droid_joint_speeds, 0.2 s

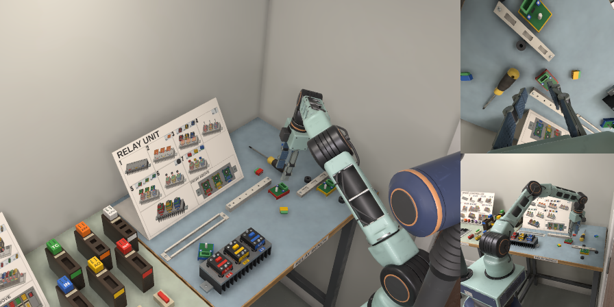R joints 0 59 -43 65 50 72 73, 646 -183 80, 10 17 -98, -88 47 -1, 52. Torso joints 365. Base. Camera -337 883 1382, 58 -49 -65, -62 -78 4

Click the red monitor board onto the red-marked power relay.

[-0.34, -0.07, -0.03, 0.12, -0.54, -0.08, -0.78, 0.62, 0.000, 0.000, 0.000, 0.00]
